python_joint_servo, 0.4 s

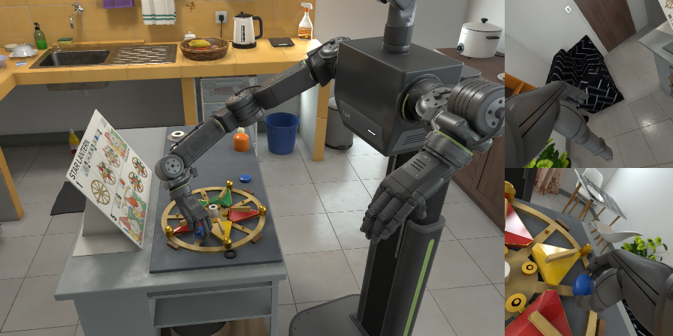R joints 61 18 -78 44 107 -75 -100, 544 -99 49, 0 0 -100, -42 91 0, 31, tips 13 17 104, 20 60 105, 5 61 105, -9 36 47, -18 35 43. L joints 56 119 -39 124 105 -61 16, 358 432 426, 0 0 -100, -100 0 0, 81, tips 13 10 103, 18 -89 104, 3 -90 105, -11 -90 102, -24 -88 86. Torso joints 853. Base. Camera 740 825 830, -31 -80 -52, -93 36 0
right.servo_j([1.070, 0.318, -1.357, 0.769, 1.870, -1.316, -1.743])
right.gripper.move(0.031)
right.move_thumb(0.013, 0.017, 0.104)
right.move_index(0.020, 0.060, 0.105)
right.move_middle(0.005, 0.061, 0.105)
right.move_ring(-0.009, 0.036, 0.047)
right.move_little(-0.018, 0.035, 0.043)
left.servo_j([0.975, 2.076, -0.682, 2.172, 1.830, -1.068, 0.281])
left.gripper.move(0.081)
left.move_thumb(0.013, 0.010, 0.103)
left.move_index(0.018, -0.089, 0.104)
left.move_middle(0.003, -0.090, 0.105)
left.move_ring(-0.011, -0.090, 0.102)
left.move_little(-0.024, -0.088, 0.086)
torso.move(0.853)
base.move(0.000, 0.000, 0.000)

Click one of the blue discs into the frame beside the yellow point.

right.servo_j([1.071, 0.300, -1.354, 0.727, 1.871, -1.324, -1.766])
right.gripper.move(0.016)
right.move_thumb(0.015, 0.039, 0.099)
right.move_index(0.019, 0.049, 0.103)
right.move_middle(0.004, 0.049, 0.101)
right.move_ring(-0.009, 0.035, 0.047)
